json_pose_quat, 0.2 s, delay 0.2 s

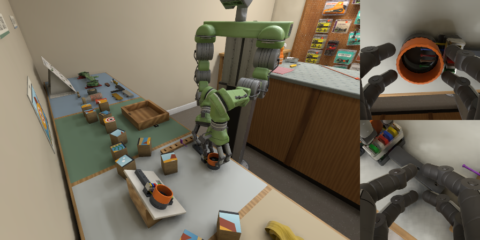R 571 103 909, 67 24 -71, 33 -94 0, 4, tips 18 -10 146, 18 10 147, -18 10 146, -18 -10 147. L 636 213 928, 0 0 -100, -34 -94 0, 57, tips 18 37 147, 18 -36 146, -18 -37 146, -18 37 147. Base. Camera 1165 448 1430, -68 -54 -50, -62 79 0
{"right": {"position": [0.571, 0.103, 0.909], "rotation": [0.065, -0.911, -0.156, -0.376], "gripper": 0.004, "thumb": [0.018, -0.010, 0.146], "index": [0.018, 0.010, 0.147], "middle": [-0.018, 0.010, 0.146], "ring": [-0.018, -0.010, 0.147]}, "left": {"position": [0.636, 0.213, 0.928], "rotation": [0.001, 0.985, -0.173, 0.000], "gripper": 0.057, "thumb": [0.018, 0.037, 0.147], "index": [0.018, -0.036, 0.146], "middle": [-0.018, -0.037, 0.146], "ring": [-0.018, 0.037, 0.147]}, "base": [0.000, 0.000, 0.000]}

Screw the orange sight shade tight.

{"right": {"rotation": [0.064, -0.911, -0.155, -0.376], "middle": [-0.018, 0.010, 0.147]}, "left": {"position": [0.636, 0.213, 0.935], "rotation": [0.001, 0.991, 0.132, 0.000], "gripper": 0.058, "index": [0.018, -0.037, 0.147]}}
